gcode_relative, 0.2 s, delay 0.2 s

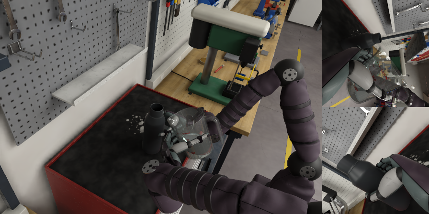R 629 -58 137, 34 94 0, 94 -34 0, 70, tips 14 1 140, 20 85 141, 4 86 140, -13 87 136, -28 85 121. L 471 -9 250, -31 -93 20, -80 37 48, 108, tips 15 21 138, 20 -103 140, 3 -102 140, -13 -102 136, -28 -101 121. Camera 369 573 826, 28 -71 -65, -89 -45 12

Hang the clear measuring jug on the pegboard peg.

T1 G91 G1 X-1.0 Y-0.1 Z-2.8 A0.0 B0.0 C0.0 S55.4
T2 G91 G1 X6.5 Y-10.3 Z4.0 A-0.5 B3.6 C-0.3 S93.3
